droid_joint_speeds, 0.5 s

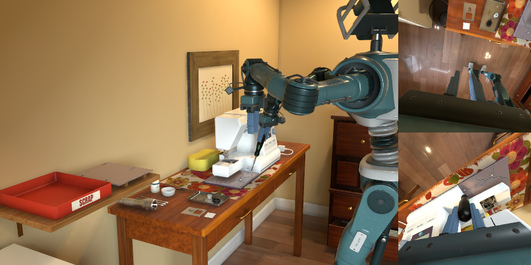R joints 84 35 -101 101 -115 72 88, 509 -138 953, 30 -3 -95, 27 96 6, 25. L joints 82 77 -69 123 95 -102 46, 357 328 1098, 0 0 -100, -1 -100 0, 23. Torso joints 475. Base. Camera -177 1588 1382, 50 -84 -21, -86 -51 -2

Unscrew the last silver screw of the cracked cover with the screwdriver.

[-0.21, 0.02, 0.27, 0.00, -0.12, 0.16, 1.92, 1.00, 0.00, 0.00, 0.00, 0.00, 0.00, 0.00, 0.00, 0.79, 0.000, 0.000, 0.000, 0.000]
